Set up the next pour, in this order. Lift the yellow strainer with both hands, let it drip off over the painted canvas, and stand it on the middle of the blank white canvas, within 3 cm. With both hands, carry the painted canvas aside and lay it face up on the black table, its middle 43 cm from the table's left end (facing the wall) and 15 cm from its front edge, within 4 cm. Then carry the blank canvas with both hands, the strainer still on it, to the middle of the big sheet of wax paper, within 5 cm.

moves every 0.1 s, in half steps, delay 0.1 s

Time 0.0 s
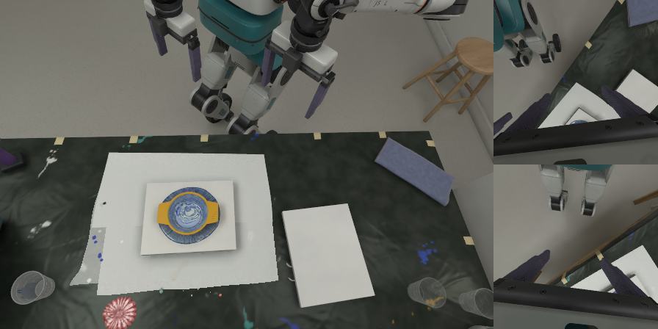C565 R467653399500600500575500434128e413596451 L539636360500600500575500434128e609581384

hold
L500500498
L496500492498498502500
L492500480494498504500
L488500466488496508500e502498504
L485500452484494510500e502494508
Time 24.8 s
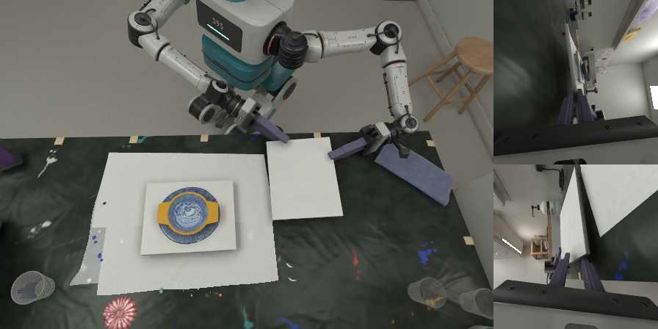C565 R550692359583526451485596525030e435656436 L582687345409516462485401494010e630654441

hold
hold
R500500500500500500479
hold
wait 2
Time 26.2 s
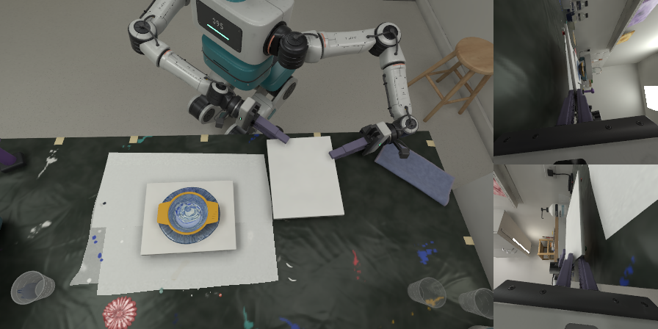C565 R549687359583515446492598516014e432664437 L582685345408510463491401496008e630656441

R502472500482500492500 L502480500494500512500
R502474500482500492494 L500482500494500510500
R502480500486500494500 L498486500496500510500
R500486500492498496500 L498490500
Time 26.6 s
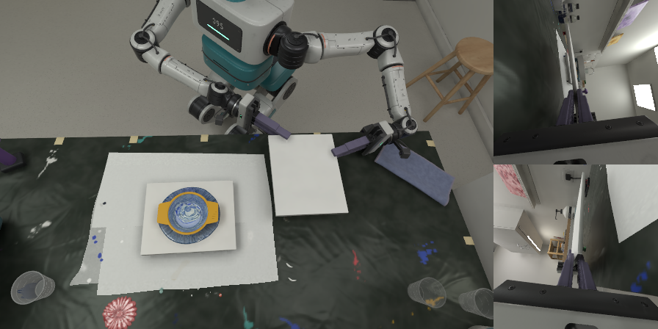C565 R550682359583502445499600502010e432676439 L582681345407502462498400499009e630659441

R502492500496498498500 L498494500498500504500
hold
R502500502 L500500500498500502500
hold
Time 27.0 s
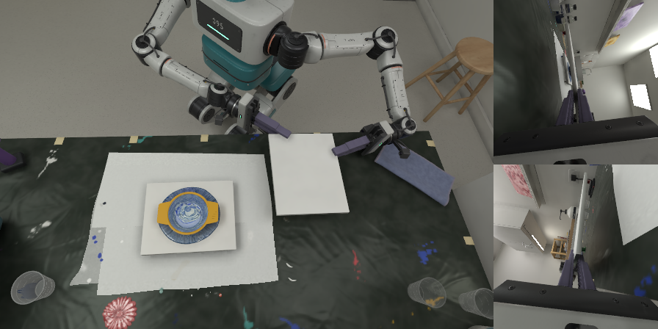C565 R550681359583500445500600500010e432678440 L582681345407500462500400500010e630660441

hold
hold
hold
R490494494500504500500 L490494494500498500500
R478488486498508500500 L478488490500496500500
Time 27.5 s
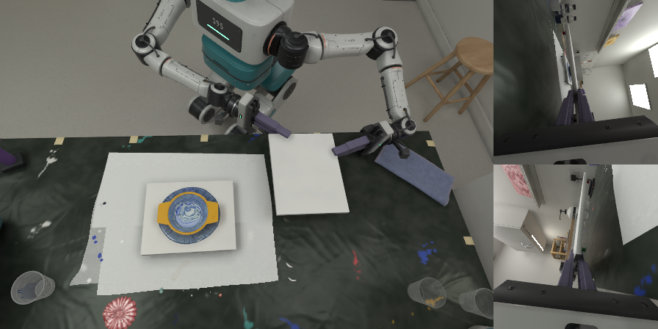C565 R548680358583500444500600500010e431677440 L581680344407500463500400500010e630660441

R458482471500516500500 L460482479500492500500
R441476457500526500500 L446476471500488500500
R425470443500534500500 L430468465498484500500
R415466437500536500500 L423464461498484500500
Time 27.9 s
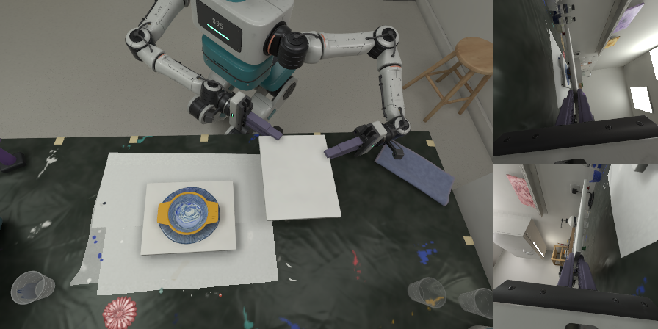C565 R537675352576500435500600500011e426671441 L571675339409500458500400499010e630658441

R409468437500538500500 L417468461498484500500
R407474437500538502500e482434506 L413474461500486500500
R405480441500534502500e484450508 L410480465498488500500
R403488447500528500500e484468510 L406486467498490500500
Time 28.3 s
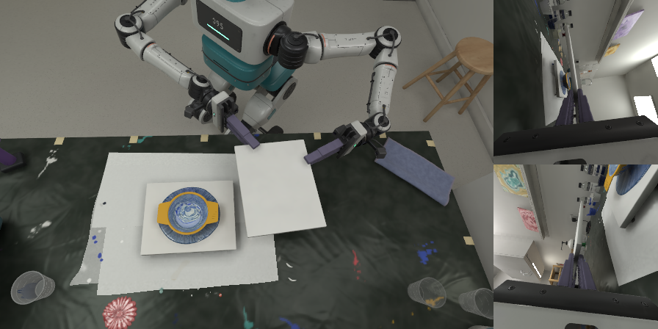C565 R518670340561500420500600500011e421662443 L552669331414500449500400499010e631657436

R401494449500526500500e482480512 L404492469498492500500
R401498451500526500500 L404496469500494500500
R401496453500526500500 L404496471500494500500
R401498453502524500500 L402494471500494498500
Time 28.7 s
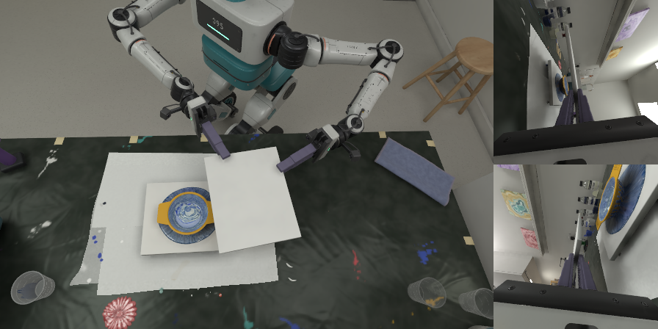C565 R497669331549500413501600500011e416661447 L532668323417501444500400499010e631661423

R401496457502524498500 L402492475500496498500
R400496465502524498500 L404492483500498498500
R402496479502524498500 L404492495500500498500
R402494493502522498500 L404490507502500498500
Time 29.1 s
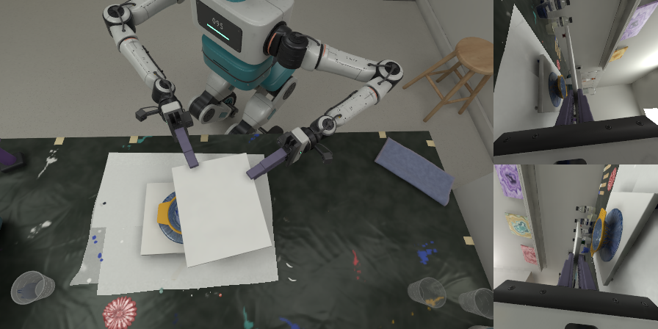C565 R476668325538501408502600502011e411660451 L512667319420503441498400498010e627664403

R402496509502520498500 L404490521502502496500
R404496519502520498500e463470540 L406492529
R404496523502520498500e465466542 L406492533500506498500
R404496525502520498500e465474546 L406492533500506498500
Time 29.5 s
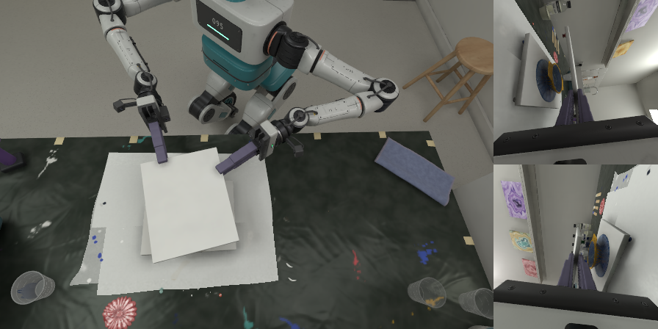C565 R456667329529502404505600503011e403657460 L492665323420506440496400496010e618664385

R404498525502520500500e469486542 L404496535500506498500
R404500525500520502500e471490544 L406500535
R404502525500520502500 L406504535498506502500
R404504525498520504500 L406508535
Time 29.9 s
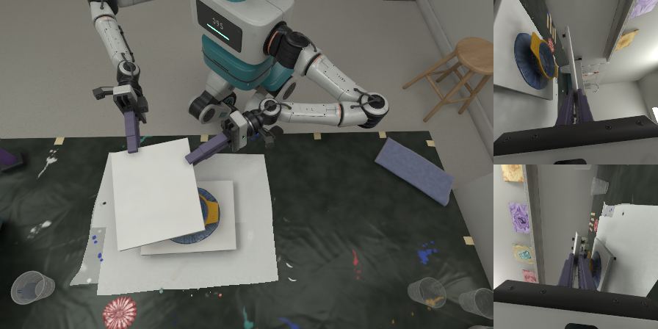C565 R436667335519503402505600504011e395656471 L472665329419506441496400496010e602659367

R406506525498520504500 L408510535496506502500
R410510527498520504500 L412514533496508502500
R416516527498516504500 L416520531498512502500
R420522529498512502500 L420524531498512502500e426504469
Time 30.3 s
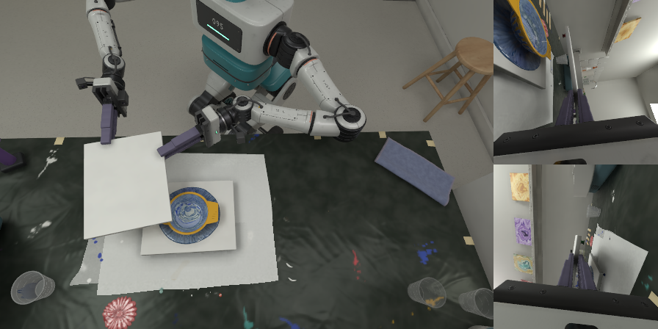C565 R417670342510502401502600502010e391659481 L453668335417503444498400498010e582659356

R424528529498510502500 L424532529496514502500e430510475
R428532531496510502500 L426536529496516502500e438516481
R430534531498508502500 L428538527498518502500
R432532531498506502500 L430536527498518500500
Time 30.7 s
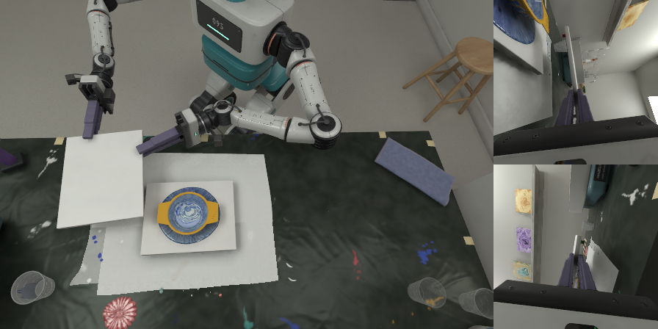C565 R400677350503501400501600501010e388669491 L435677340413500450500400499010e566662352

R442528527500504500500 L438530523498518500500
R452530523502502498500 L450528521500516498500
R468528516504498494500 L466524518502514494500
R480528510506498492500 L478520512502512492500
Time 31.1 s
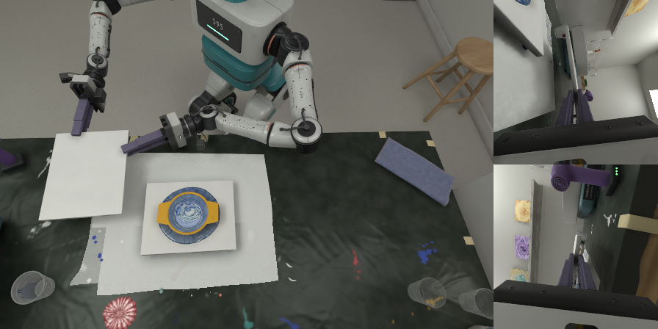C565 R392683354500502400503600502010e388676496 L426682343411503454498400498010e556665351

R490528504510496490500 L490518508504510490500
R496526502510496490500 L496516506504508490500
R498524500510496490500 L498512506502508490500
R500522500508496492500 L500512506500508492500
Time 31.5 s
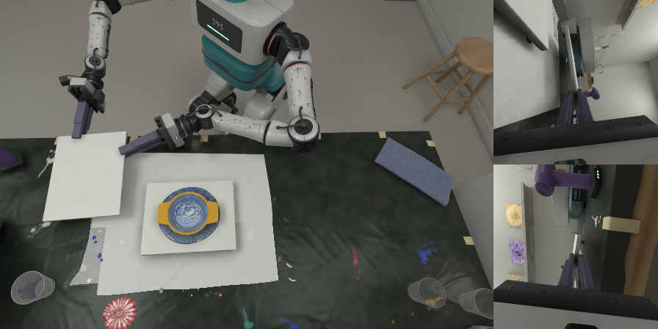C565 R390689355501508400510599508010e388674497 L425686343411512456490401494010e555662351

R500516500506496494500 L500508506500508494500
R498510500506496496520 L498504506
hold
R500502500
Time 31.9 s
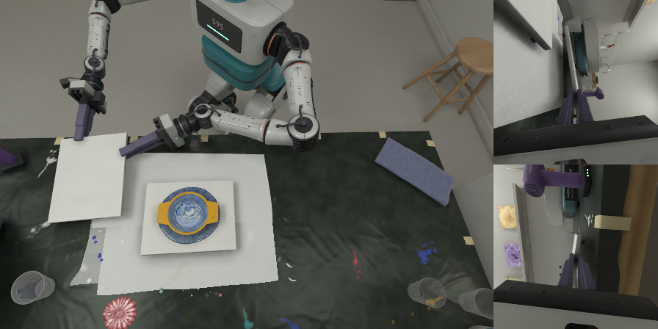C565 R390691355501510401513599510010e388674496 L425687343411515456487401492010e555661351

hold
L504498498
hold
R500500502
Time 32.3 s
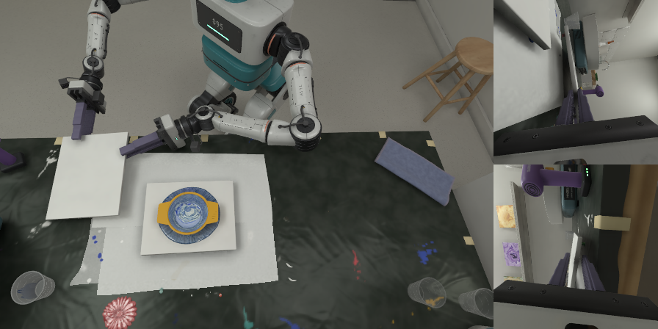C565 R390691355503511401513599511030e387673496 L425687344410515459487401494010e556661351

R500498512
R500498526
R499498540
R497498546 L500500500500500500540
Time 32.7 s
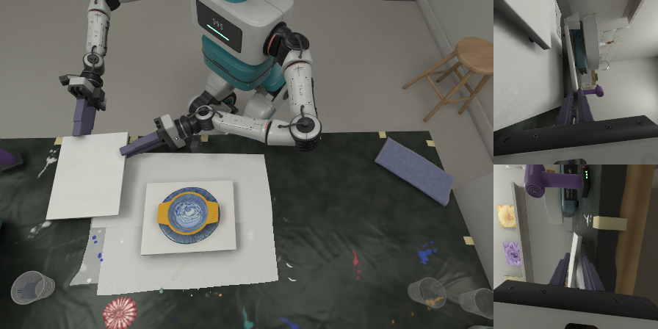C565 R390691360503511401513599512030e387673502 L425687344410515459487401494010e556661351

R498498530 L500500500500500500540
R500498510 L500498500498498502540
L500498500498500502540
L500500500500500500540
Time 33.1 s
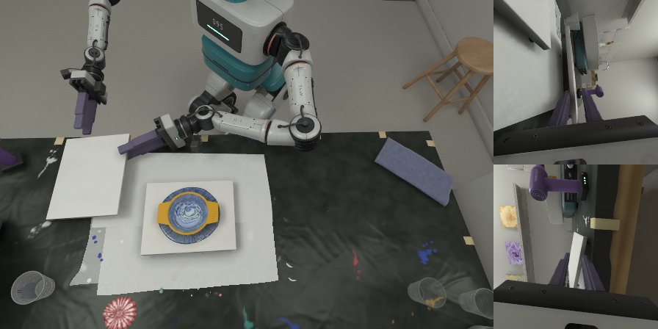C565 R390691364503511401513599512030e386672505 L425687344410514459487401494050e556661351

L500500498500500500530
hold
hold
hold
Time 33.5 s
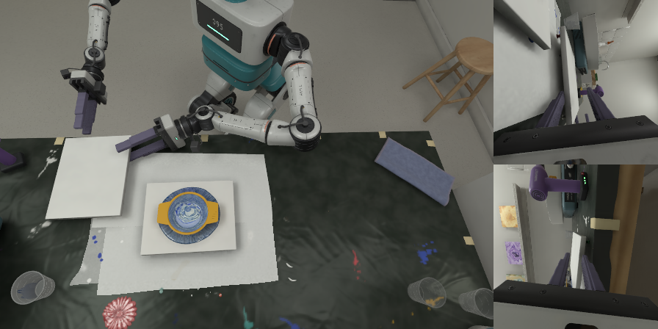C565 R390691364503511401513599512030e386672505 L425687344410514459487401494078e556661351

hold
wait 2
R500496500500500500478 L500498500
R500490500500500500470
R500482498502500500500
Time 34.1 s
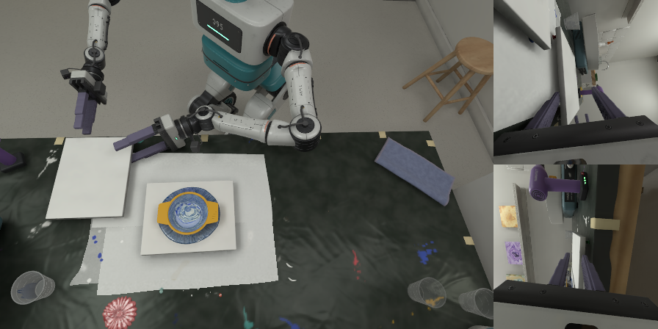C565 R390690364503511401513599511030e386671505 L425687344410514459487401494080e556661351

R500478494504498502500
R498482488508494506500
R496492482514490508500
R494500474518486510500
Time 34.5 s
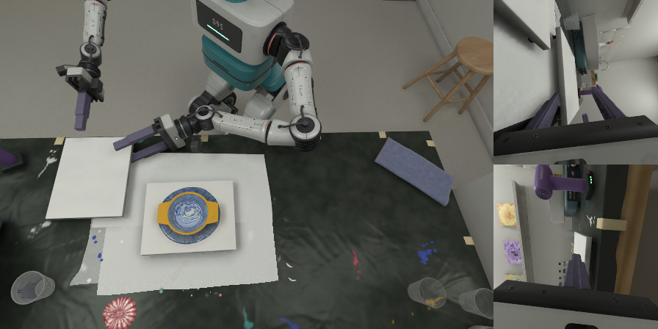C565 R390686362505516401510598516000e386662502 L425687344410514459487401494080e556661351

R492508472520484512500
R492512472520486512500
R494512476520488512500
R496514482516490510500
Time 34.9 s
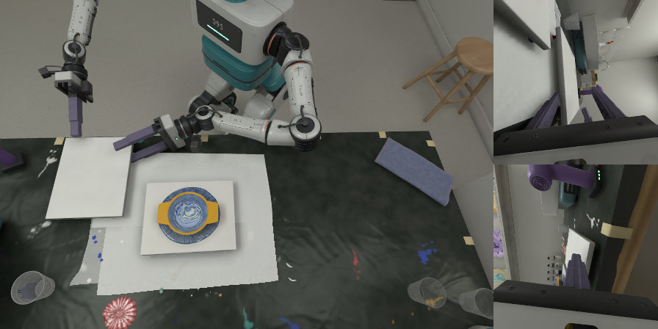C565 R388689355515533407497595533000e388652492 L425687344410514459487401494080e556661351

R496514488510494506500
R498514494506496504500
R500510496
R500508498500500500500
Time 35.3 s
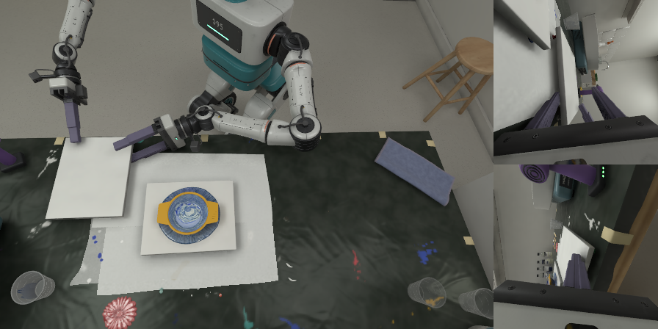C565 R388691354517538409493593537000e389651488 L425687344410514459487401494080e556661351

R500506500
L504500502
R500506500 L510500502e508492500
Re498510500 L518500500
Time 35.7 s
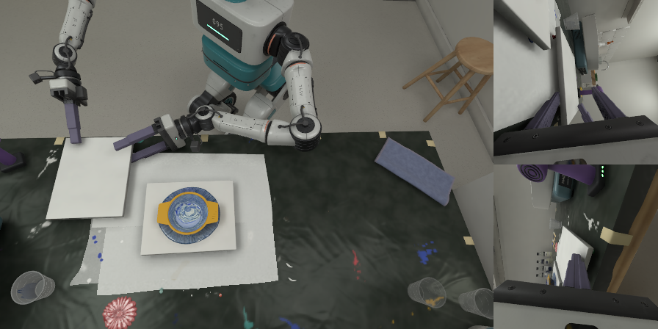C565 R388692354517538409493593537000e389652488 L425687344410514459487401494080e557660351

L524498500
L526500500
L524498502
L518500500
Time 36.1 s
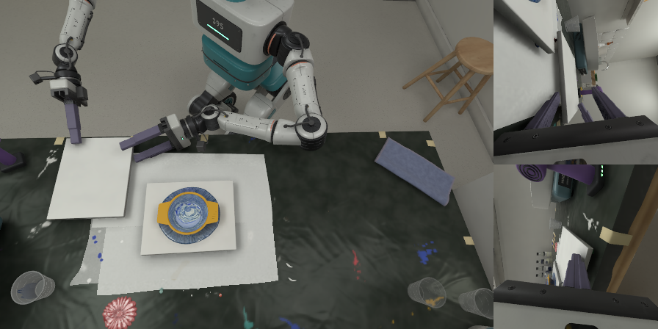C565 R388692354517538409493593537000e389653488 L431687344410514459487401494080e562660351

L512502500
L506502500
hold
hold
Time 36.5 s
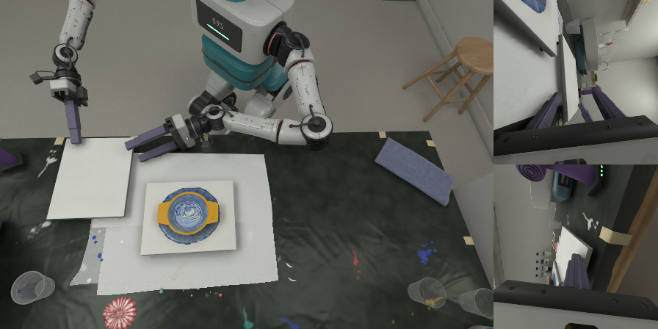C565 R388692354517538409493593537000e389653488 L433687344410514459487401494080e564660351

hold
R500492500 L502492500
R500482500 L504484500
R500476502 L510470500500502500500
R500478506 L514458498500506502500
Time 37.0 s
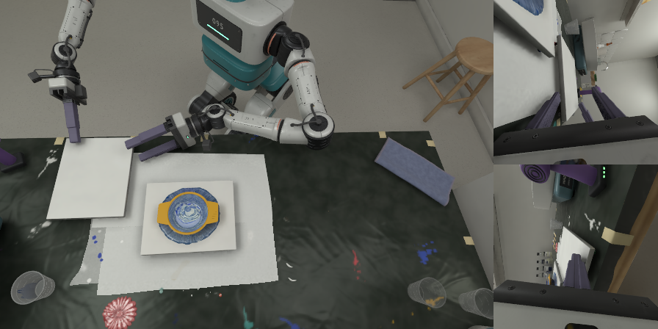C565 R388689354517538409493593537000e389651488 L434682344409514460487401494080e566658352

R500470510 L520448496500514504500
R500460512500500500510 L528446492500520504484
R506454512498500500508 L540452485498526506500
R514454508496500500512 L550460477498530506467
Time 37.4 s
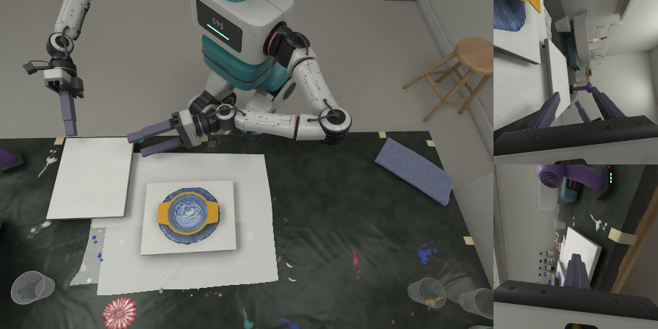C565 R388681356517537409493593537000e389646491 L440672342405511472490401496067e579655355

R528460496494500498500 L564472467498530506500
R544468487490500498508 L573482463498526506487
R560478475488498498500 L581494455500522506500
R570482465486498498509 L587498451500520506500
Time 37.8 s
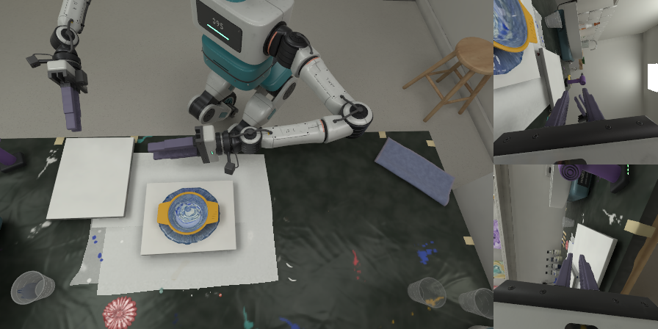C565 R397674354518531407494595530018e390643491 L455668334401507491493400499034e594659362

R577486461484500496500 L589500451500514510500
R577486463482500496506 L587498453500506516500
R575488463482500496500 L587498455498498516500
R575488463484498498503 L585498457498490514500
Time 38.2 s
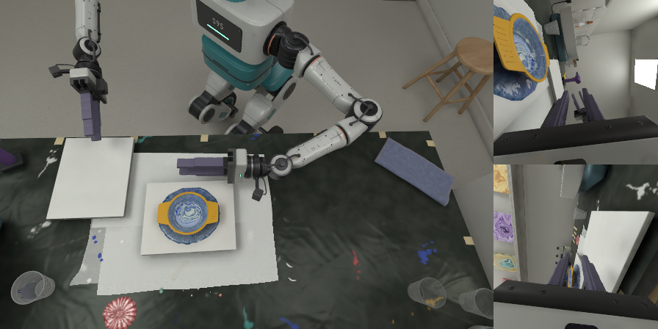C565 R414671345519518403497598518031e391645484 L475668323400497496503400500034e603662369

R577486463484498498500 L583498459500482506500
R573488463486500498500 L583500461502480498500
R568492465488500498500 L585500461502478492500
R564492465490500498500 L583502461502478488500
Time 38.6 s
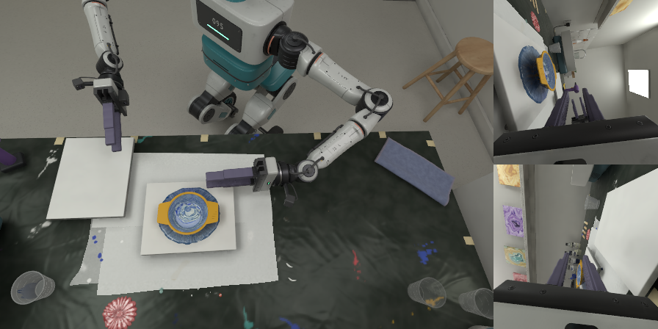C565 R432668336520507402498600507034e395648473 L496668313402498479502400500034e613660379

R558496465 L572502467502482490500
R554498465 L562500471502484492500
R552500465 L546500479502488494500
R552500465 L528500486502492496500
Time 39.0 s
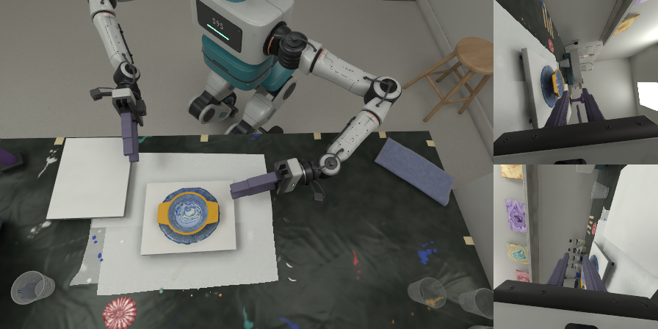C565 R442668329520506402499600506034e402647463 L508668308405504470496400499034e619657387

R552502465 L514500492
R550502467
R544500471e537494462
R538498475e532492470
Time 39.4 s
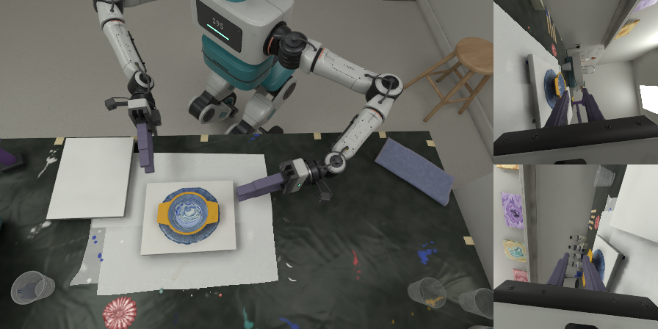C565 R453668322520506402499600506034e410646454 L509668307405505468496400498034e619657387

R528500482e524494478 Le500508500
R518500488e516498486
R508500494e508498494
Re502498500
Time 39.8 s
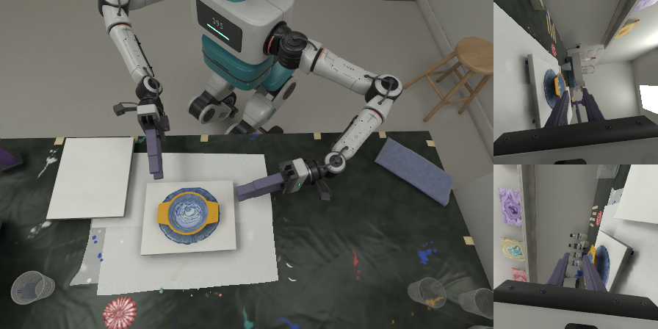C565 R458668319520506402499600506034e414645451 L509668307405505468496400498034e619658387

hold
hold
R500506496 L496508498
R500514492 L490516496
R500528486 L484526492500502500500
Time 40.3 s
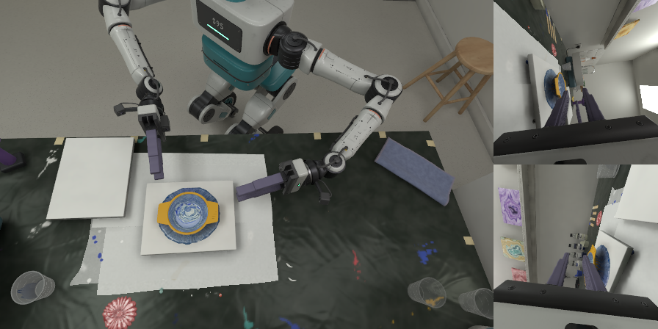C565 R458669318520506402499600506034e414647450 L509669307405505468496400498034e619659387

R500536478 L478534490
R500544472 L472542486500502500500
R500546470500502500500 L468544484
R500540468 L466540486
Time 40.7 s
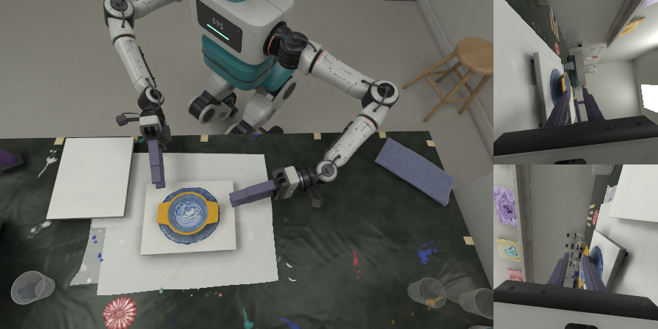C565 R457677313519506402499600506034e417657446 L503677304405505470496400498034e614660380

R504530468 L466530488
R504518468 L466520488500502498500
R506508468 L468510490
R504502470 L472504492500500500500
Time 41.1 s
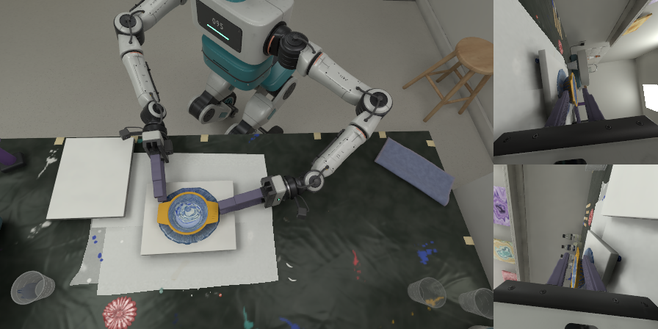C565 R458683306519506402499600506034e424665442 L496683301405505471495400498034e609662374

R504502476 L474502494
R502504482 L482502494
R502502488 L490500496
L496500498
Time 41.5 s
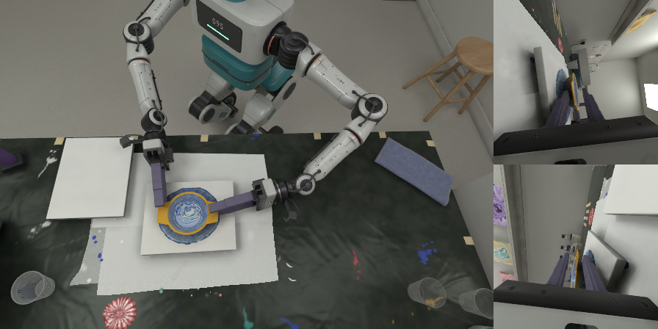C565 R459683301519506402499600506034e429668439 L491683300405505470495400498034e607662372

hold
hold
hold
R500500500500500500466 L500500500500500500466
hold
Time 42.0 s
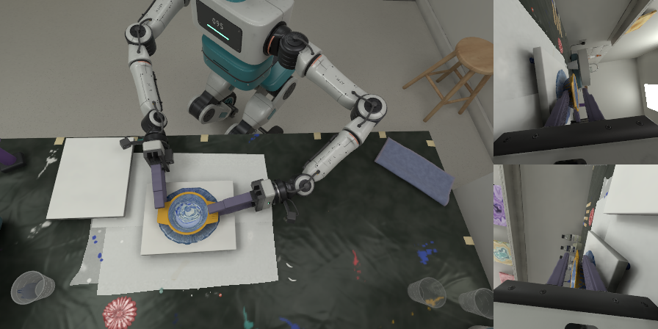C565 R459683301519506402499600506034e429669439 L491683299405505470495400498034e606662372

hold
hold
hold
hold
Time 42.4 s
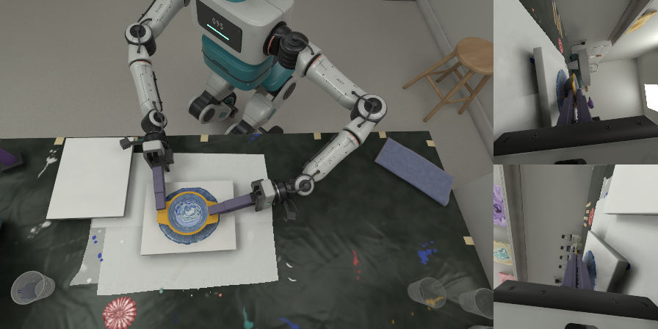C565 R459683301519506402499600506002e429669439 L491683299405504470496400498004e606662372

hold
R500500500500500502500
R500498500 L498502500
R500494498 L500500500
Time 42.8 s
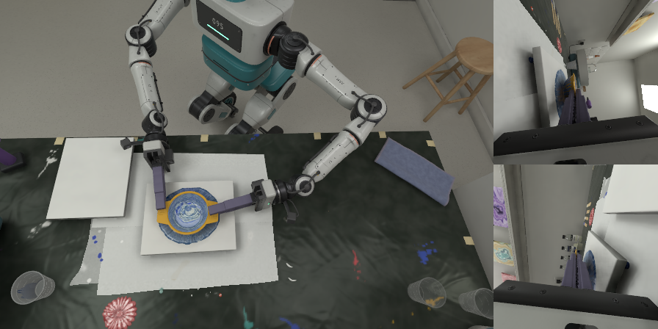C565 R459683301518504402500600505002e429670439 L491682299404503471498400497003e606662372

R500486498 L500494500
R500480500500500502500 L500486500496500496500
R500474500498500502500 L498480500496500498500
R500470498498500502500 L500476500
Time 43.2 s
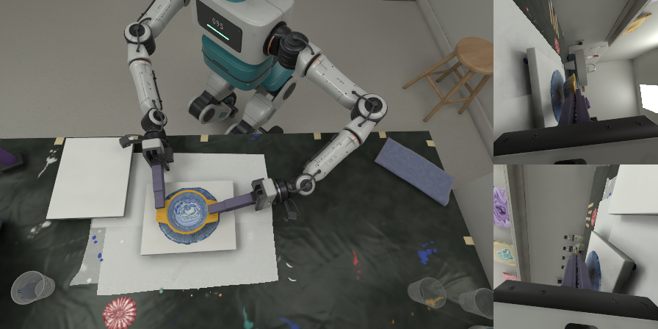C565 R459679301518503402500600503003e428667439 L491679299404503471498400499005e607662372

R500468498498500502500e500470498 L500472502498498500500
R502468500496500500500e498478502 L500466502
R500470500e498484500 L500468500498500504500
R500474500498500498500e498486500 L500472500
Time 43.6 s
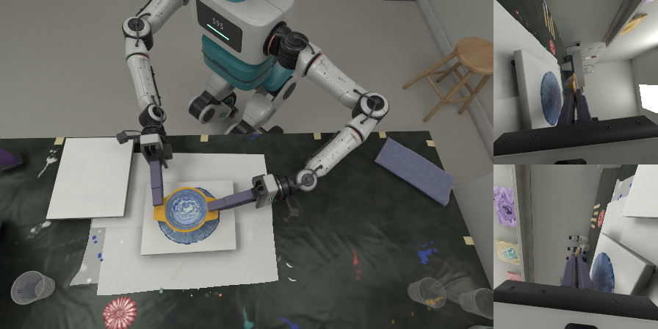C565 R459672301518501402499600501004e428662439 L491672299405501470499400500006e608661373

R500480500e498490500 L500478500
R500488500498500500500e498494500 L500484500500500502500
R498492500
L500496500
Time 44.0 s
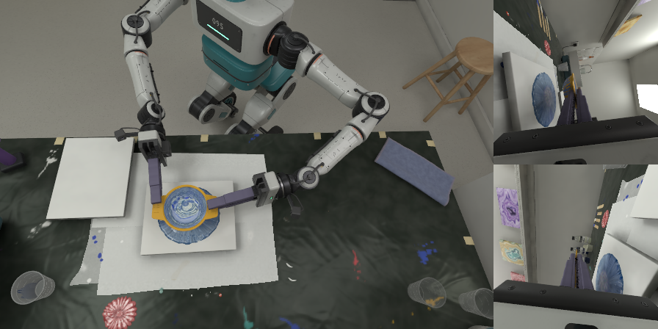C565 R459669301519500402500600500003e428660439 L491669299405500470500400500004e608661373

hold
hold
R500500500
hold
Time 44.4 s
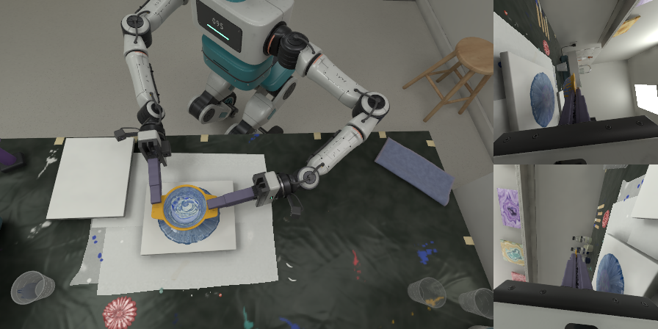C565 R459669301518500402500600500002e428661439 L491669299405499470501400500002e608661373

hold
hold
hold
hold
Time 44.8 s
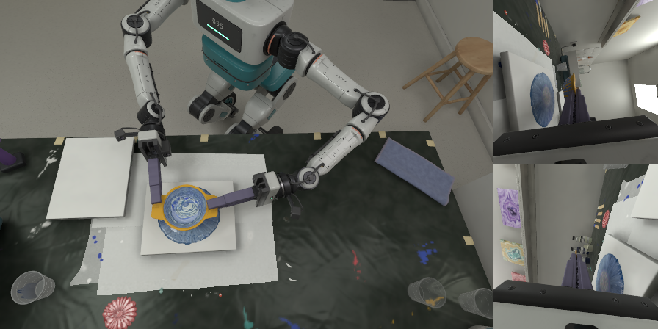C565 R459669301518500402500600500002e428661439 L491669299405499470501400500002e608661373

hold
hold
hold
hold
